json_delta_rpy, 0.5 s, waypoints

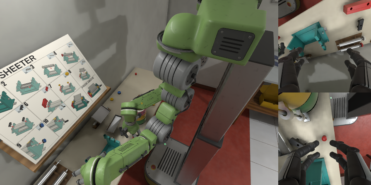R 263 234 857, 0 0 -100, -100 9 0, 27, tips 18 -21 147, 18 21 146, -18 22 146, -18 -22 147. L 283 506 996, 51 -11 -85, 33 94 7, 118, tips 19 67 147, 18 -67 147, -18 -67 147, -18 67 147. Base. Camera -28 598 1679, 38 -60 -70, -86 -52 -2

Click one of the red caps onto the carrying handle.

{"right": {"position": {"x": 0.6, "y": 0.2, "z": -40.9}, "grip": 0.13, "thumb": {"thumb_x": 0.0, "thumb_y": 7.6, "thumb_z": 0.0}, "index": {"index_x": 0.0, "index_y": -5.0, "index_z": 0.0}, "middle": {"middle_x": 0.0, "middle_y": -4.0, "middle_z": 0.0}, "ring": {"ring_x": 0.0, "ring_y": 6.2, "ring_z": 0.0}}, "left": {"position": {"x": 0.2, "y": 0.2, "z": -0.1}, "thumb": {"thumb_x": 0.0, "thumb_y": 0.0, "thumb_z": 0.5}, "index": {"index_x": 0.0, "index_y": 0.1, "index_z": 0.1}, "middle": {"middle_x": 0.0, "middle_y": 0.3, "middle_z": 0.0}, "ring": {"ring_x": 0.0, "ring_y": -0.8, "ring_z": 0.1}}, "base": {"forward": -0.1, "left": -0.1, "turn_left": 0.0}}
